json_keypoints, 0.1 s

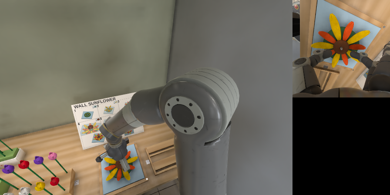R 375 248 68, 2 2 -100, 86 52 2, 52, tips 0 -39 161, 30 124 157, 0 36 163, -30 124 158. Base. Camera 27 146 751, 80 -10 -60, -13 -99 0
{"arm": {"points": [372.5, 246.0, 187.9, 344.0, 229.4, 67.0, 405.4, 266.3, 68.8], "thumb": [0.0, -38.8, 161.5], "index": [30.3, 123.9, 157.5], "middle": [0.0, 36.2, 163.5], "ring": [-30.3, 123.7, 158.0]}, "base": [0.0, 0.0, 0.000]}

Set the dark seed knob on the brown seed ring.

{"arm": {"points": [374.2, 247.5, 196.8, 343.6, 229.2, 76.6, 405.6, 266.5, 76.9], "thumb": [0.0, -39.0, 161.1], "index": [30.3, 124.8, 156.7], "middle": [0.0, 36.7, 163.6], "ring": [-30.3, 125.3, 157.2]}}
